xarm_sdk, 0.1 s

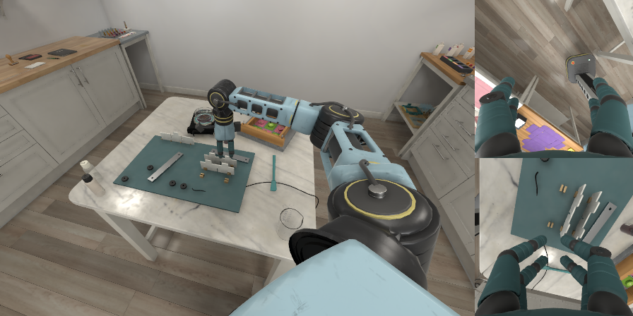R 508 -365 177, 0 0 -100, 80 -60 0, 19, tips 19 -18 131, 19 18 131, -19 18 131, -19 -18 131. L 359 371 475, 0 0 -100, -19 -98 0, 112, tips 19 66 131, 19 -66 131, -19 -66 131, -19 66 131. Base. Head -43 46. Camera 113 -55 653, 51 -48 -71, -68 -73 0
right.set_servo_cartesian([508.0, -365.2, 176.6, 179.9, -0.3, 53.1])
right.set_gripper_position(146)
right.move_thumb(18.7, -17.6, 130.6)
right.move_index(18.6, 17.8, 130.9)
right.move_middle(-18.6, 17.7, 131.1)
right.move_ring(-18.6, -17.8, 131.2)
left.set_servo_cartesian([359.1, 370.9, 474.7, -179.9, 0.0, -10.9])
left.set_gripper_position(850)
left.move_thumb(18.6, 66.1, 131.0)
left.move_index(18.6, -66.1, 131.0)
left.move_middle(-18.6, -66.1, 131.1)
left.move_ring(-18.6, 66.1, 131.0)
base.move(0.0, 0.0, 0.0)
head.move(-43.0, 45.5)

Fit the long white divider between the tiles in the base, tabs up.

right.set_servo_cartesian([507.2, -365.6, 176.8, 179.9, -0.3, 53.1])
right.set_gripper_position(147)
right.move_thumb(18.7, -17.1, 130.5)
right.move_index(18.6, 17.1, 130.9)
right.move_middle(-18.6, 17.1, 131.0)
right.move_ring(-18.6, -17.9, 131.2)
left.set_servo_cartesian([358.2, 370.5, 475.1, -180.0, -0.1, -10.9])
base.move(1.0, 0.0, -0.1)
